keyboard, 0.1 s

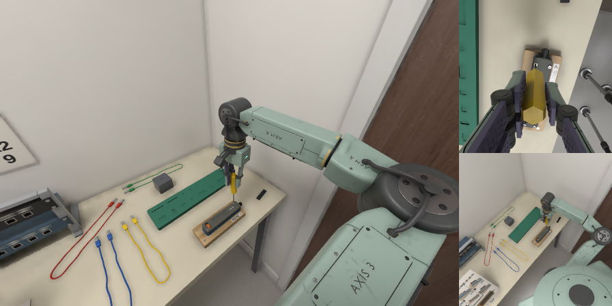R 16 410 428, 0 100 0, 79 0 -61, 20. Base. Camera 567, 0 57 82, 100 0 0

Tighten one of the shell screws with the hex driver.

> e12 x20
